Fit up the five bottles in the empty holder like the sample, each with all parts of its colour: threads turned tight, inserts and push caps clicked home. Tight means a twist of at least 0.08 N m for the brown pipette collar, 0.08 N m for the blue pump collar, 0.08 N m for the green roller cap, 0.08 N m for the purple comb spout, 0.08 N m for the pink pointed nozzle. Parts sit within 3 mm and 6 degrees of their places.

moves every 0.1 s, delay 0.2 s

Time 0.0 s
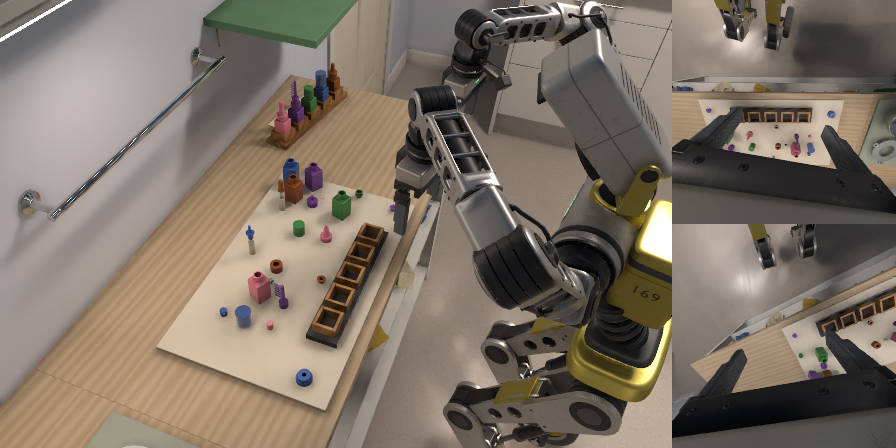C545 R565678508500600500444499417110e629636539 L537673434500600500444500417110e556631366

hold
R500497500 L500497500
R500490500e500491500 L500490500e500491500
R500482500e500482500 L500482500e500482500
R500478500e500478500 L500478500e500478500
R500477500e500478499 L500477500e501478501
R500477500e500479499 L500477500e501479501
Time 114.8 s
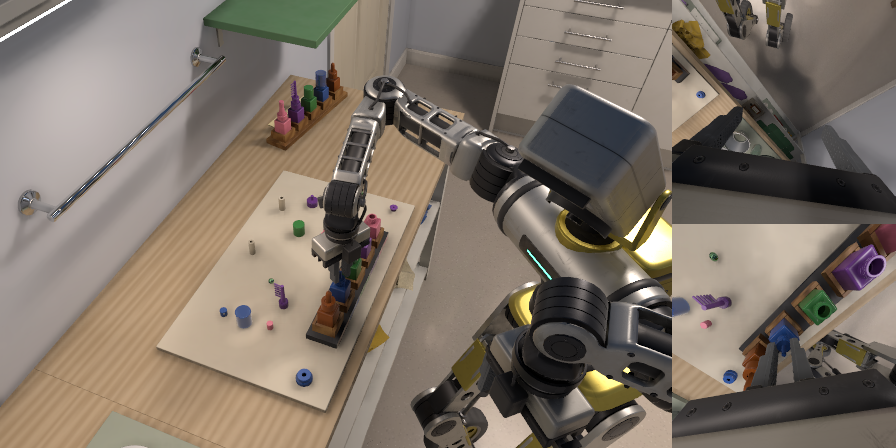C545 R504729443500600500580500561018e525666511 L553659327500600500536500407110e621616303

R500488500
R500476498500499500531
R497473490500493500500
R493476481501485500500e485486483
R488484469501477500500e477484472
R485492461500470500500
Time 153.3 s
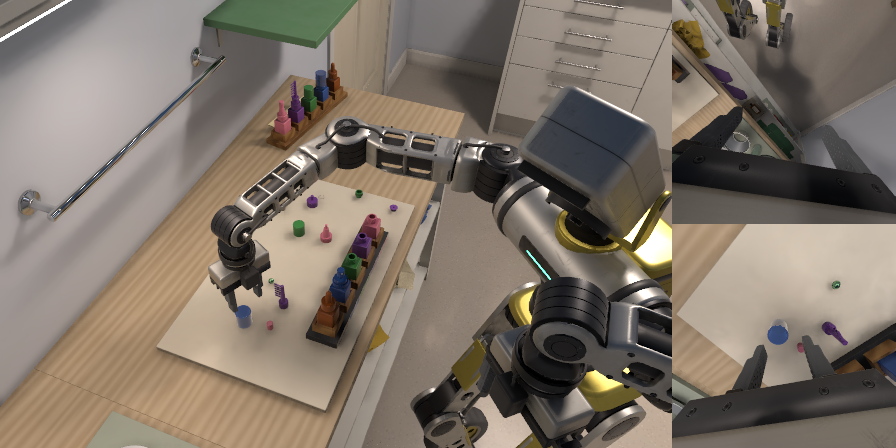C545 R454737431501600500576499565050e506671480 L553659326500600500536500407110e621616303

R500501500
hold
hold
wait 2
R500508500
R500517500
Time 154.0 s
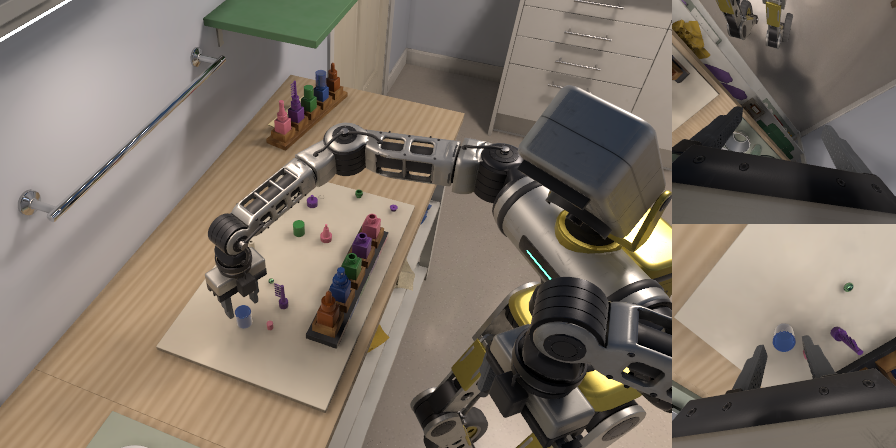C545 R453741431500600500575500566050e506673478 L553659327500600500536500407110e620616303

R500519500
R500515500
R500509500
hold
hold
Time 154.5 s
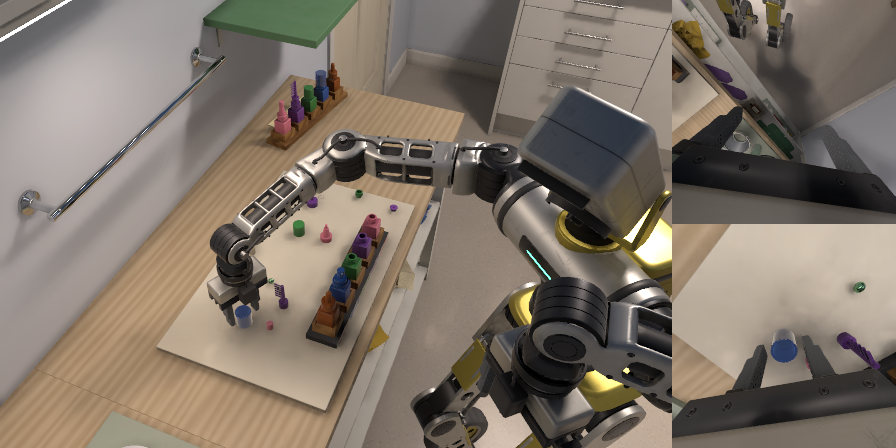C545 R453748431500600500575500566050e505676477 L553659327500600500536500407110e620616303

R500499499500500500472
hold
R500500500
hold
hold
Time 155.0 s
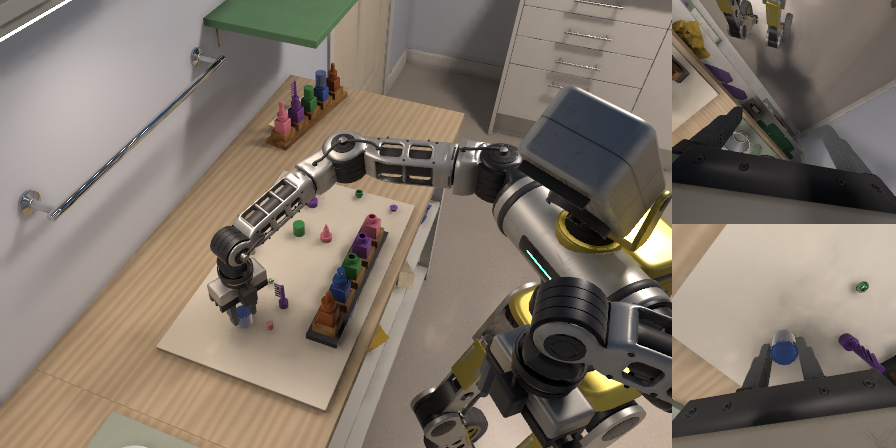C545 R453749430500600500575500566032e505676477 L553659327500600500536500407110e620616303

hold
R501490500
R503479501
R511468503
R521461505
R533462508
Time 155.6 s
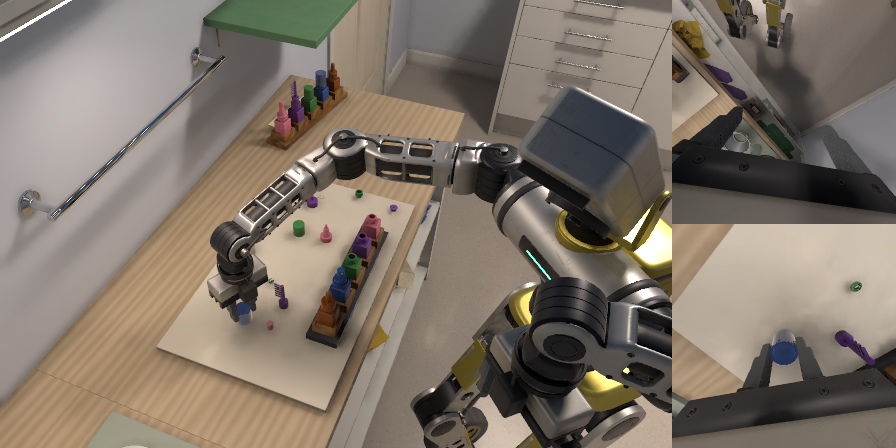C545 R453744431500600500575500566032e506674478 L553659327500600500536500407110e620616303

R542467510
R547472511500499499500e517486532
R549476511
R550478511
R550479512
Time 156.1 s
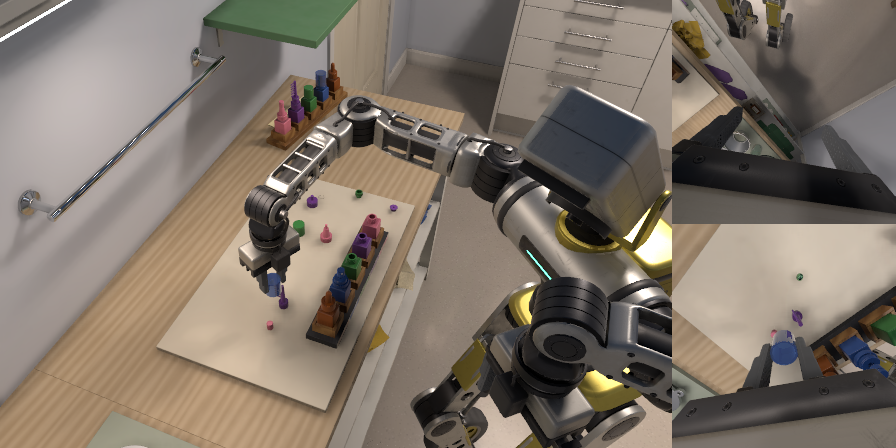C545 R472725435499600500575501566032e513665495 L553659327500600500536500407110e620616303

R549481512
R545487510
R533498507
R520507504500499499500
R509507502
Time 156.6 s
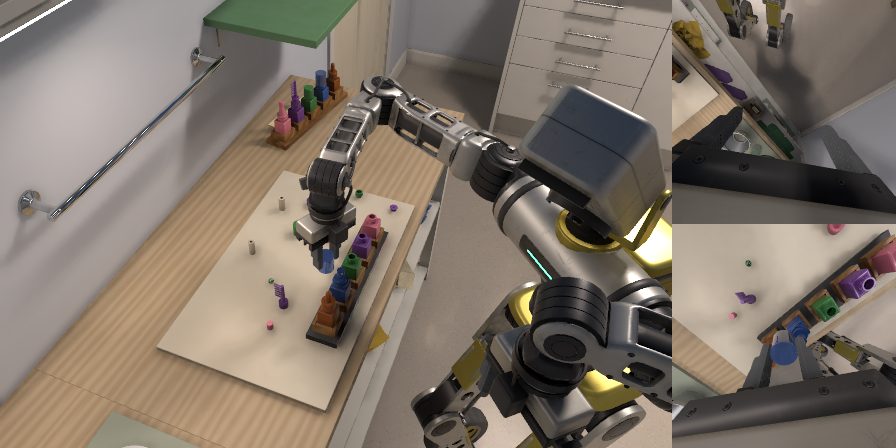C545 R499715441499600500575501567032e524664509 L553659327500600500536500407110e620616303

hold
R500501500
hold
hold
hold
hold
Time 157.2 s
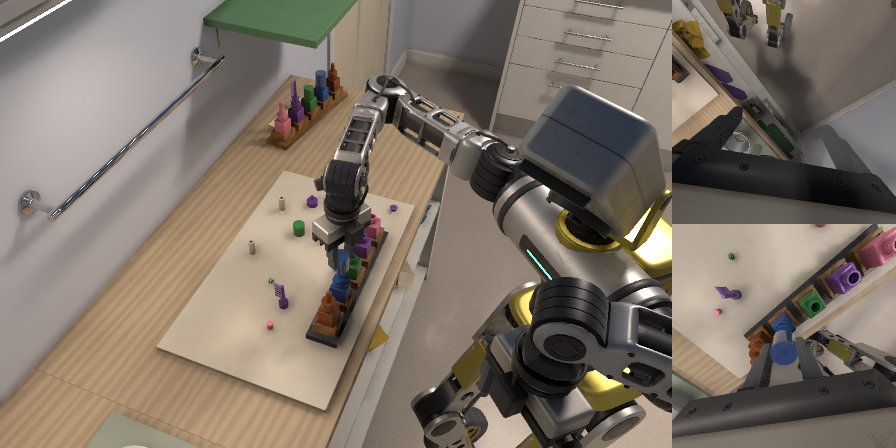C545 R504717443500600500574500567032e526665511 L553659327500600500536500407110e621616303

R500501500
R500503500
R500505500
R500506500
R500506500
R500506500
R500506500
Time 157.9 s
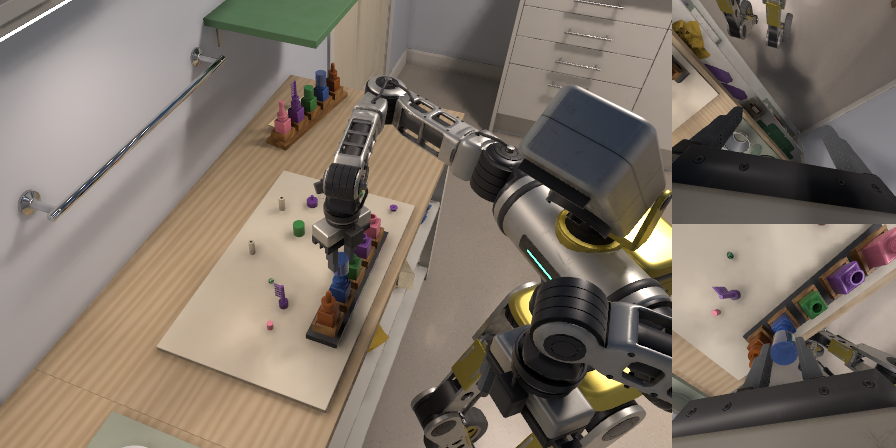C545 R504719443500600500574500567032e526665511 L553659327500600500536500407110e621616303

R500505500
R500505500
R500505500
R500505500
R500506500
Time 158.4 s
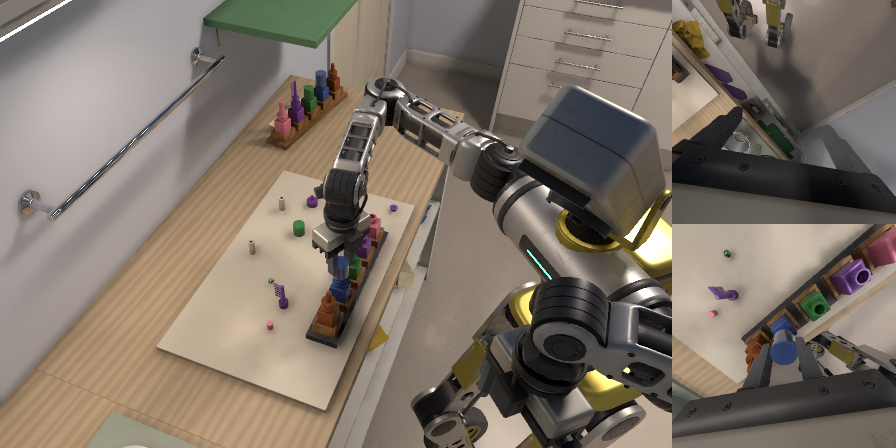C545 R504722443500600500574500567032e525666511 L553659327500600500536500407110e621616303

R500506500
R500505500
R500505501
R500506501
R500506500
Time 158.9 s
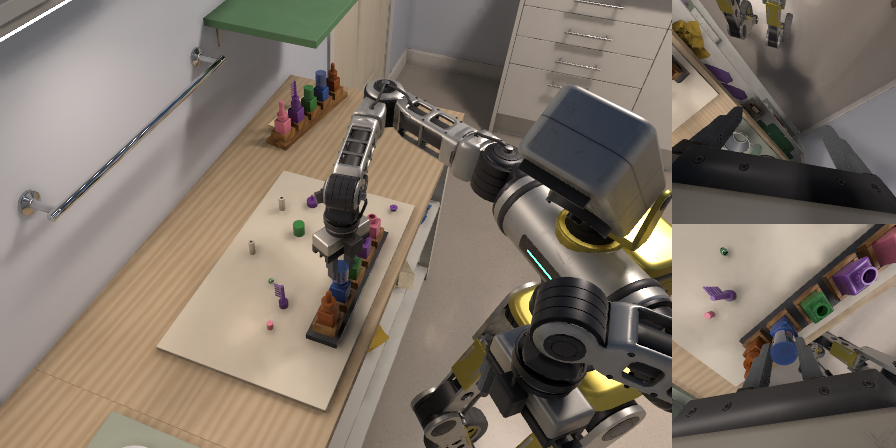C545 R504725443500600500574500567032e525667511 L553659327500600500536500407110e621616303

R500506500e500498500
R500508500
R500510500
R500511500
hold
